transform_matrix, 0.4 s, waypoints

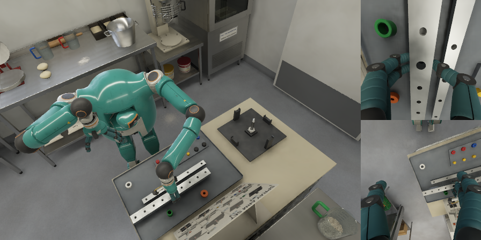R 366 -71 328, 0 0 -100, 0 100 0, 126, tips 0 -75 146, 12 74 147, -12 74 147. L 557 142 41, 3 0 -100, -97 -26 -3, 34, tips 0 26 145, 12 -25 146, -12 -25 146. Base. Camera 999 162 1099, -64 11 -76, 29 95 -10
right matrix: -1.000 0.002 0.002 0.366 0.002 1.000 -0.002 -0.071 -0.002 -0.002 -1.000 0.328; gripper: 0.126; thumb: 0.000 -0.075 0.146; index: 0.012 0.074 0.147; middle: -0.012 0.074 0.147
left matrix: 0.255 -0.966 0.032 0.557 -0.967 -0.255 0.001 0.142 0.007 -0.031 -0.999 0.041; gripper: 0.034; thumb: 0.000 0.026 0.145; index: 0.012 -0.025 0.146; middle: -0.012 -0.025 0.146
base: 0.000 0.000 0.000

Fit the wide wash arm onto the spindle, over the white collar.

right matrix: -1.000 0.002 0.003 0.365 0.002 1.000 -0.002 -0.071 -0.003 -0.002 -1.000 0.328
left matrix: 0.259 -0.965 0.030 0.556 -0.966 -0.260 -0.002 0.142 0.010 -0.028 -1.000 0.125; gripper: 0.019; thumb: 0.000 0.002 0.136; index: 0.012 -0.005 0.140; middle: -0.012 -0.006 0.140
